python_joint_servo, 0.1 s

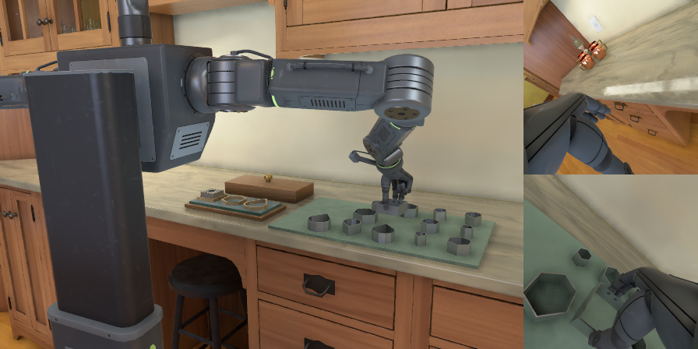R joints 84 87 -110 108 45 -40 61, 463 -452 72, 0 0 -100, 96 -26 0, 54, tips 13 7 104, 20 74 105, 5 74 105, -8 34 50, -18 33 45. L joints 91 130 -94 132 58 -64 55, 268 539 201, 0 0 -100, -71 -70 0, 81, tips 13 10 103, 18 -89 104, 3 -90 105, -11 -90 102, -24 -88 86. Torso joints 843. Base. Camera -660 -617 403, 88 42 -22, 43 -90 -3
right.servo_j([1.458, 1.512, -1.926, 1.879, 0.787, -0.693, 1.073])
right.gripper.move(0.054)
right.move_thumb(0.013, 0.007, 0.104)
right.move_index(0.020, 0.074, 0.105)
right.move_middle(0.005, 0.074, 0.105)
right.move_ring(-0.008, 0.034, 0.050)
right.move_little(-0.018, 0.033, 0.045)
left.servo_j([1.585, 2.262, -1.634, 2.306, 1.017, -1.118, 0.955])
left.gripper.move(0.081)
left.move_thumb(0.013, 0.010, 0.103)
left.move_index(0.018, -0.089, 0.104)
left.move_middle(0.003, -0.090, 0.105)
left.move_ring(-0.011, -0.090, 0.102)
left.move_little(-0.024, -0.088, 0.086)
torso.move(0.843)
base.move(0.000, 0.000, 0.000)

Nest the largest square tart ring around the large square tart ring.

right.servo_j([1.474, 1.485, -1.887, 1.999, 0.826, -0.736, 0.968])
right.gripper.move(0.040)
right.move_thumb(0.015, 0.032, 0.100)
right.move_index(0.019, 0.060, 0.104)
right.move_middle(0.005, 0.061, 0.103)
right.move_ring(-0.008, 0.035, 0.048)
right.move_little(-0.018, 0.034, 0.044)
left.servo_j([1.585, 2.261, -1.634, 2.305, 1.017, -1.118, 0.956])
